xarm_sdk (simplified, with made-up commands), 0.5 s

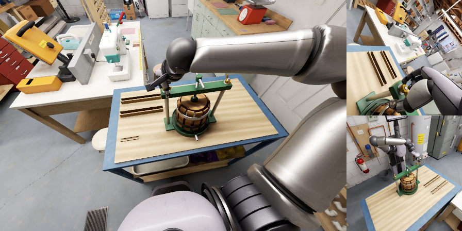R 450 -34 1174, 0 0 -100, 95 31 0, 31, tips 13 8 104, 13 66 106, 6 37 62, -8 33 55. Base. Head -10 56. Camera 120 -14 1488, 55 -10 -83, -17 -98 0
arm.set_servo_cartesian([449.8, -34.1, 1174.4, 179.9, 0.3, 108.0])
arm.set_gripper_position(325)
arm.move_thumb(12.5, 8.0, 104.5)
arm.move_index(13.2, 66.4, 105.8)
arm.move_middle(5.6, 36.5, 62.2)
arm.move_ring(-8.3, 33.4, 55.0)
base.move(0.0, 0.0, 0.0)
head.move(-9.9, 55.8)

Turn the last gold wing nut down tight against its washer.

arm.set_servo_cartesian([463.0, -73.8, 1172.8, 179.9, 0.2, 116.4])
arm.set_gripper_position(358)
arm.move_thumb(12.6, 8.4, 104.3)
arm.move_index(13.1, 73.0, 105.2)
arm.move_middle(5.6, 36.5, 62.4)
arm.move_ring(-8.3, 34.3, 54.4)
base.move(0.0, 0.1, 0.0)
head.move(-10.0, 55.8)
